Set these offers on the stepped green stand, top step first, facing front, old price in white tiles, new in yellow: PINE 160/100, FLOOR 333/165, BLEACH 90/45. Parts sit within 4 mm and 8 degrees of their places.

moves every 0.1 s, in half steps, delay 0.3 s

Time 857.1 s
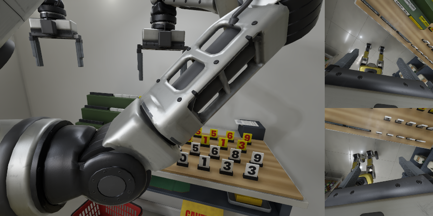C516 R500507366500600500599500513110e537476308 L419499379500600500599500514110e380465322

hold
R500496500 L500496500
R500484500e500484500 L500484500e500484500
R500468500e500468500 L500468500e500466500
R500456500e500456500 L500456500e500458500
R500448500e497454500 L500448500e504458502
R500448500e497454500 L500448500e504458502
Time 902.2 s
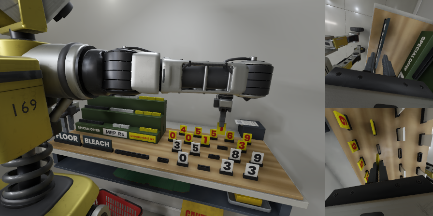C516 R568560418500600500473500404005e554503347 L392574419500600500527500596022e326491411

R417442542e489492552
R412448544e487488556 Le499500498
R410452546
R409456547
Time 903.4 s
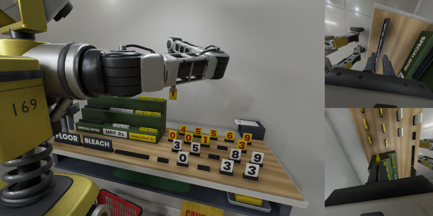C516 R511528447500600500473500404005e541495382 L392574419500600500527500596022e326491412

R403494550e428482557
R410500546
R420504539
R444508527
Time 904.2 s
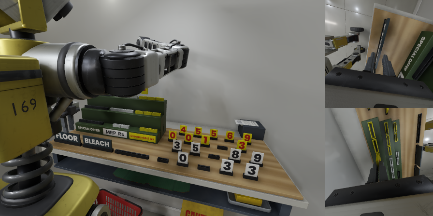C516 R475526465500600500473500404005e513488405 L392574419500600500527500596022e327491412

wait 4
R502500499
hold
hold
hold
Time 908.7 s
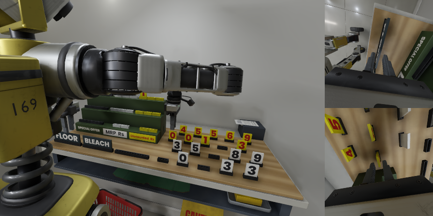C516 R515574431500600500473500404022e548507368 L392574419500600500527500596022e326491412

hold
R501516502
R501532502
R500534500
R498524501
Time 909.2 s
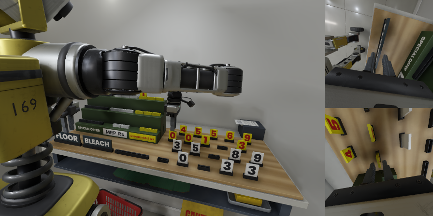C516 R515575431500600500473500404022e548507368 L392574419500600500527500596022e326491412

R500512500
hold
R500500500
R500500500500500500478
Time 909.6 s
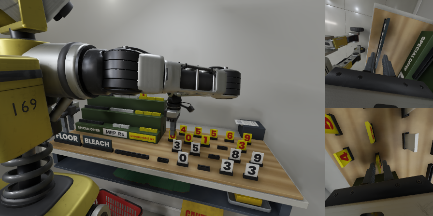C516 R515581431500600500473500404022e548510369 L392574419500600500527500596022e326491412

hold
hold
hold
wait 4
R500498500
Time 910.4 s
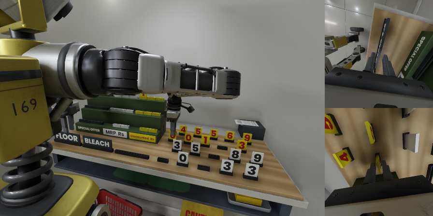C516 R515581431500600500473500404005e548510369 L392574419500600500527500596022e326491412

R500486500
R498468501
R497442500
R496420501
R487404503
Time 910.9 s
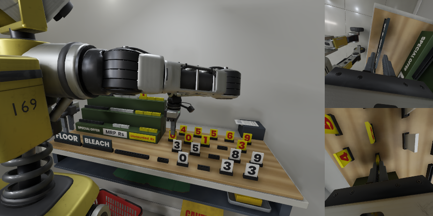C516 R515580431500600500473500404005e548509369 L392574419500600500527500596022e326491412

R478400505e496468514
R468402512e491466526
R460406518
R454412529
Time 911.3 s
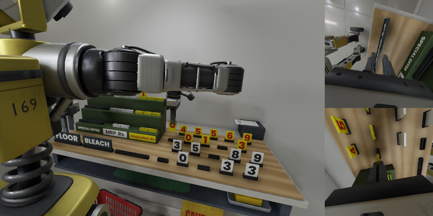C516 R514564432500600500473500404005e548505368 L392574419500600500527500596022e326491412

R450416537
R445424547
R443432557
R444442567
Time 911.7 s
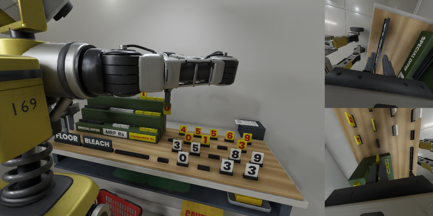C516 R506544436500600500473500404005e545499376 L392574419500600500527500596022e327491412

R446454573e431468567
R455472573e432474559
R465490567e438486548
R478508545e461498528
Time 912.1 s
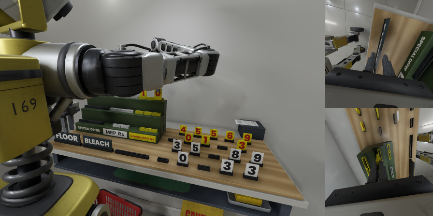C516 R494528448500600500473500404005e534492391 L392574419500600500527500596022e327491412

R491518523
R499514508
R501506502
hold
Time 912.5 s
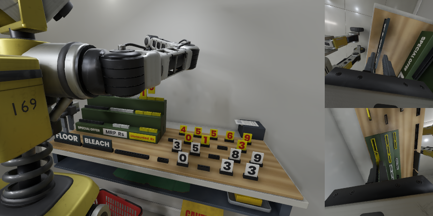C516 R486525461500600499473499404005e521489401 L392574419500600500527500596022e327491412

hold
R500508500
R500514500
R500520500
R500522500
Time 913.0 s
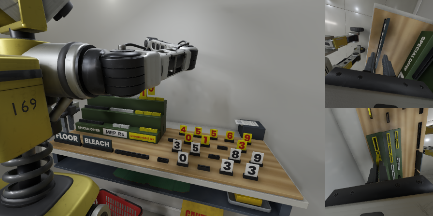C516 R486527462500600500473500404005e521490401 L392574419500600500527500596022e326491412

R500522500
R500520500
R500512500
hold
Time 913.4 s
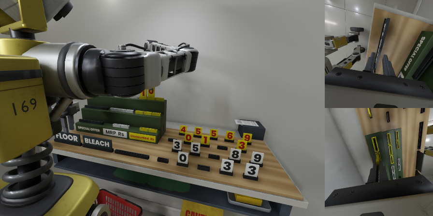C516 R486531462500600500473500404005e521491401 L392574419500600500527500596022e326491412

R500500500
hold
R500500500500500500517
hold
hold
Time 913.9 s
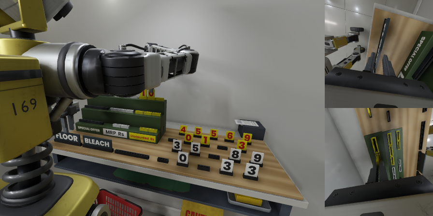C516 R486534462500600500473500404005e522493401 L392574419500600500527500596022e326491412

hold
R500498500
R500486500
R502474499
R508464493
